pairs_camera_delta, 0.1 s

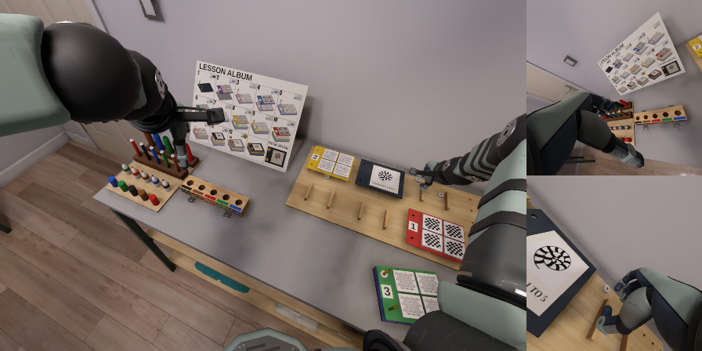R 516 21 762, 2 60 80, 46 -71 52, 19, tips 14 18 90, 14 62 91, 5 37 62, -8 33 55. L -149 -57 441, 0 63 77, 21 76 -62, 81, tips 13 10 103, 18 -89 104, 3 -89 105, -11 -90 102. Base. Camera 1458, 0 -63 -77

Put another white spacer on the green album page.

R: position x=+25 y=-13 z=+20 rotation rx=+0.4 ry=+3.6 rz=+3.7 grip=-1 thumb thumb_x=+0 thumb_y=+1 thumb_z=+0 index index_x=+0 index_y=+0 index_z=+0 middle middle_x=+0 middle_y=+0 middle_z=+0 ring ring_x=+0 ring_y=+0 ring_z=+0 | L: position x=+0 y=+0 z=+0 | base forward=+0 left=+0 turn_left=+0.0
